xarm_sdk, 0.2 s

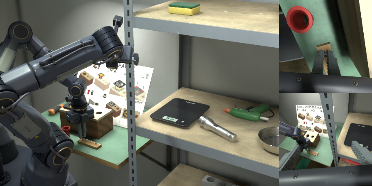R 298 -283 480, 72 48 -50, 51 -86 -9, 110. L 424 56 39, 0 0 -100, 96 -29 0, 8. Base. Camera -610 -1095 876, 72 57 -39, 62 -79 -2
right.set_servo_cartesian([298.4, -283.3, 480.0, -169.4, -59.6, 21.6])
right.set_gripper_position(850)
left.set_servo_cartesian([424.1, 56.0, 38.9, 179.8, -0.1, 73.2])
left.set_gripper_position(59)
base.move(0.0, 0.0, 0.0)

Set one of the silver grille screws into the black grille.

right.set_servo_cartesian([298.1, -283.3, 480.1, -169.5, -59.7, 21.7])
left.set_servo_cartesian([424.8, 60.0, 51.4, 179.8, -0.1, 76.2])
left.set_gripper_position(1)
base.move(0.1, 0.0, 0.0)
